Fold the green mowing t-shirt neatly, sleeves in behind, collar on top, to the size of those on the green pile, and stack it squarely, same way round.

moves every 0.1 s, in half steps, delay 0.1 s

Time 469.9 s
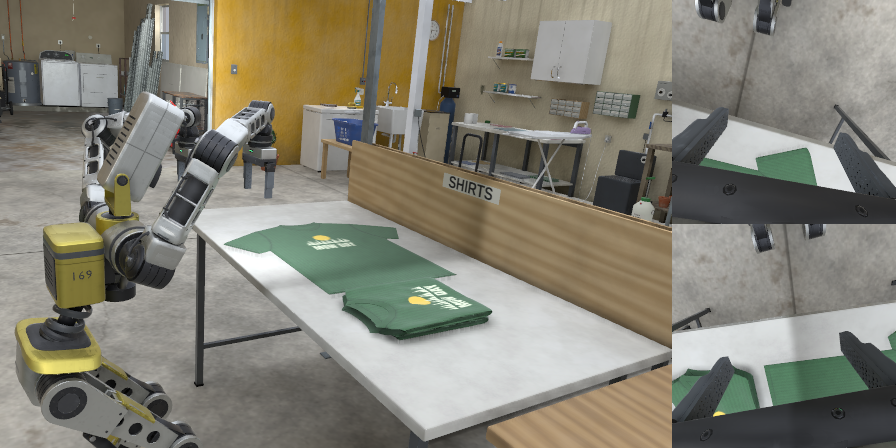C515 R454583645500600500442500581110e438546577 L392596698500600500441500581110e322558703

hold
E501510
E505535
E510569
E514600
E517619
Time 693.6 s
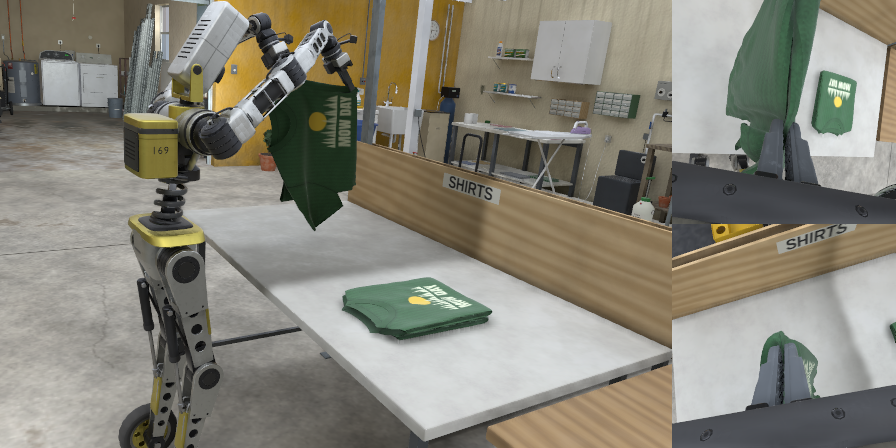C515 R515514765552581527546500411004e467503690 L465514739553585492543466416005e382495783

hold
hold
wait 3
B500500496
B499500490
B498500484
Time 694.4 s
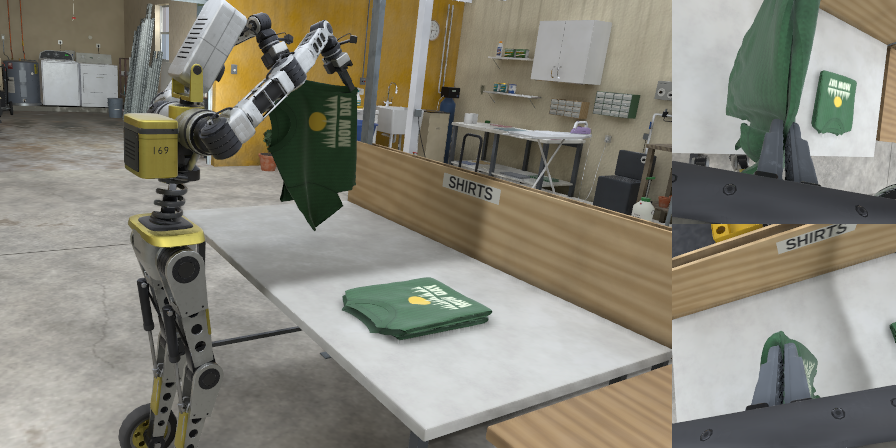C515 R515514765553581527546500411004e467503689 L466514739553585492542466416005e383495783

B497500477
B497500470
B496500463
L501500498 B495500457
R502498497 B494500451
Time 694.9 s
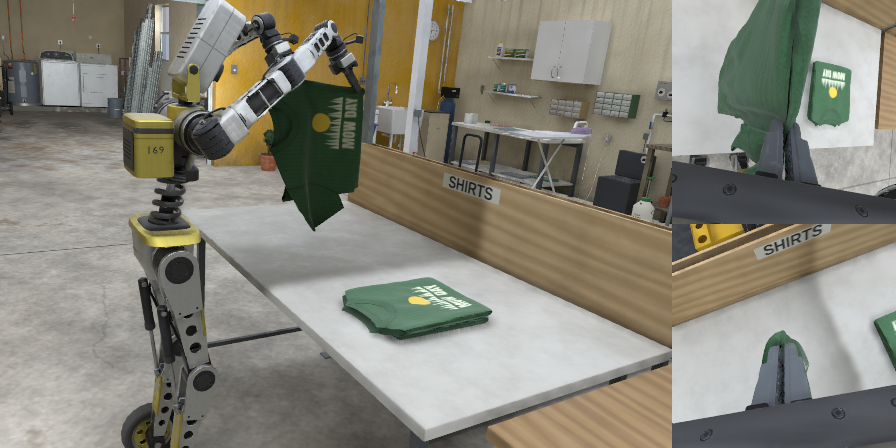C515 R522514751555581522537500407004e466503681 L469514731552585487534466412005e391495782

R502498496500502500500 B493501446
B492501440
B492500435
B492500431
L501498496 B491501427
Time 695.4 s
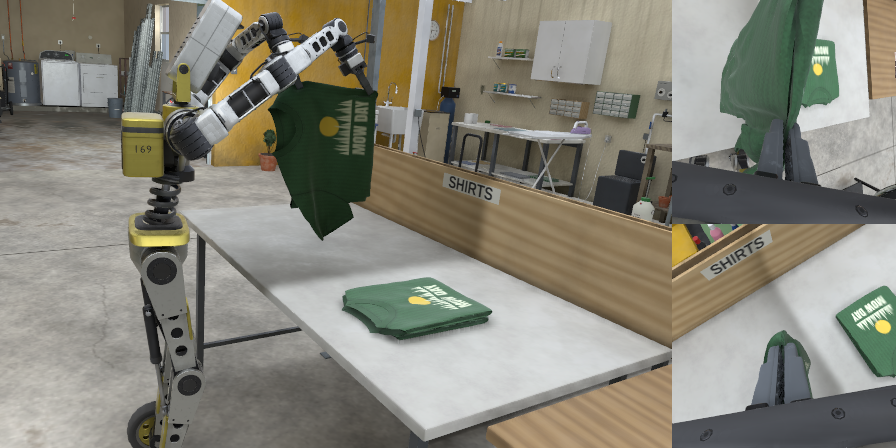C515 R530514720558581509516500401004e461503663 L475514711548585477516466407005e409495776

B491501424
B491501421
R498500498 B490501418
B489501416
B490500414
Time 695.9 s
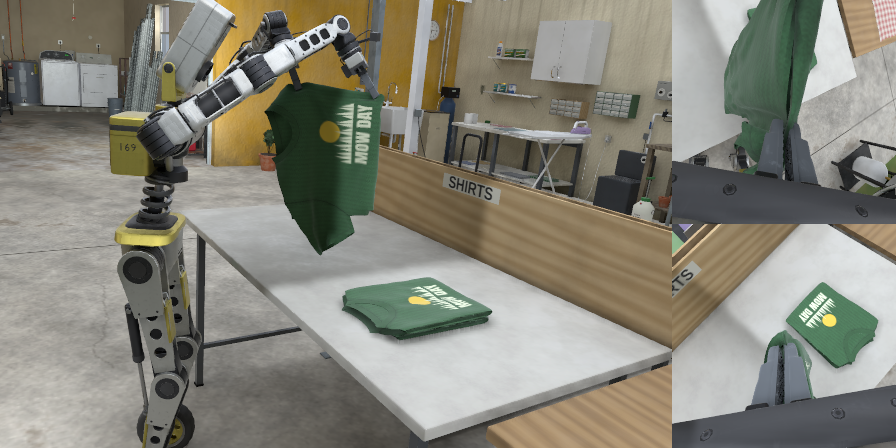C515 R531514675558581493488500401004e449503640 L476514682539585464489466407005e430494764

B490500414
L500500500 B490501413
B489501414
B489501415
B490501416
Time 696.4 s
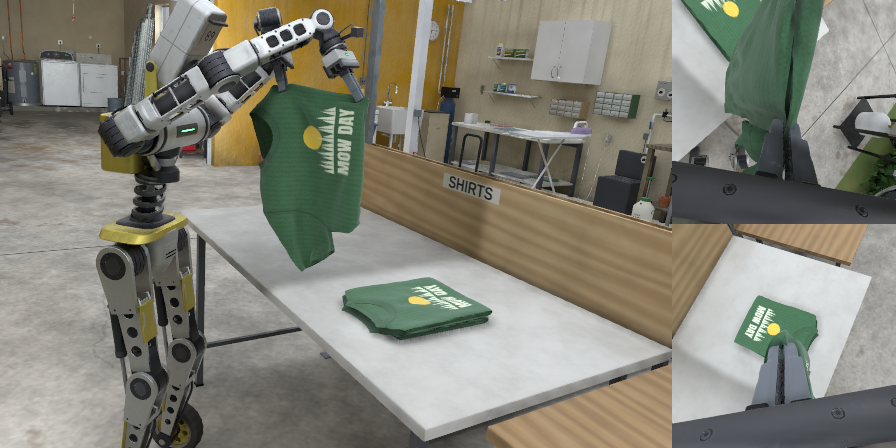C515 R517514626553581475457500410004e428503619 L466514650526585454460466415005e449494743

B490501418
B491501420
B491500424
B491500427
B491500431
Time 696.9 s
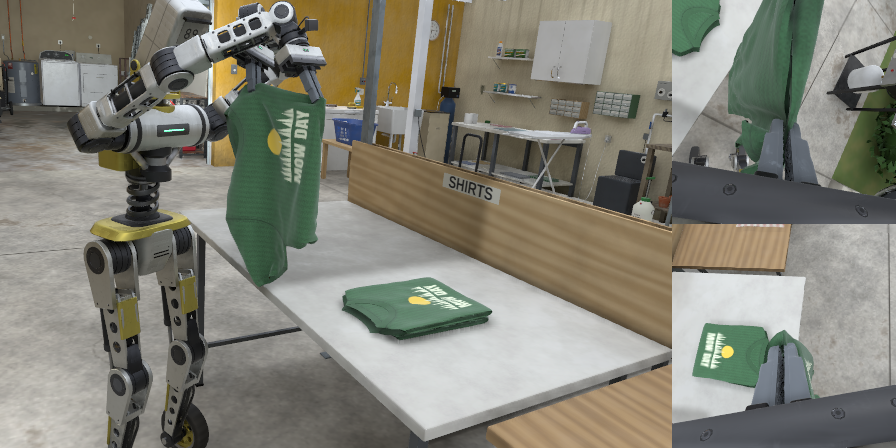C515 R490514588543581460432500426004e403503607 L449514626511585448437466431005e460494719

R501498502 B492501435
B493501441
B494501446
L501500501 B494500452
R500500500 B495500457
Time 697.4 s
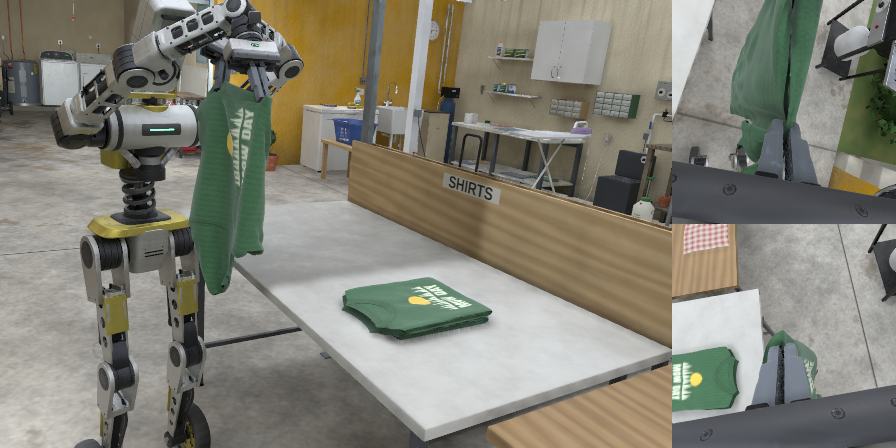C515 R463514564533581451417500444004e382503604 L431514611499585447422466447005e464494698

B496500463
B497500470
L502500501 B497500477
R502500501 B498500484
R502500504 L500498503 B499500491
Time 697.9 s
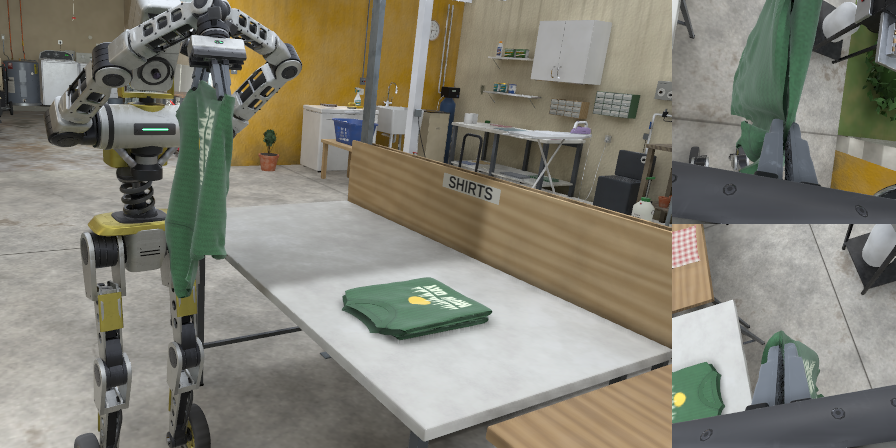C515 R445514554526581448411500455004e371503603 L420514604492585448416466457005e464495687

B501500497
B506500500
R501500498 B514500500
B523500500
L503502495 B532500500
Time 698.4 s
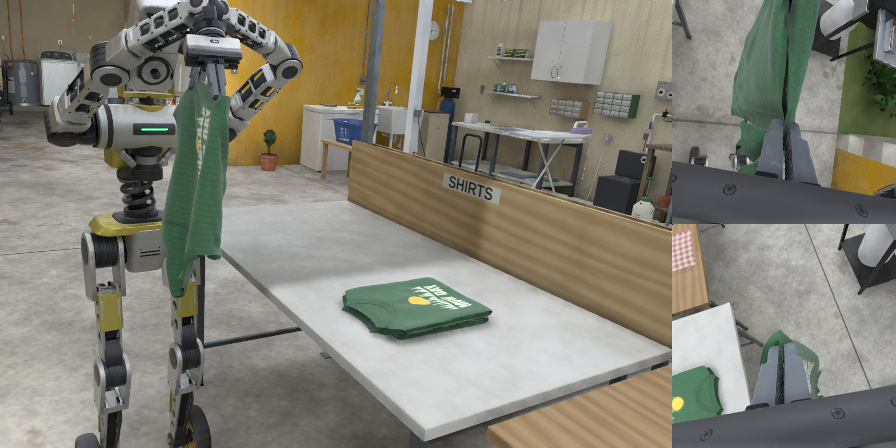C515 R445513552525581447410500456004e371503602 L420514602491585447415466459005e465495684

B540500501
B547500501
B553500501
B558500500
B563500500
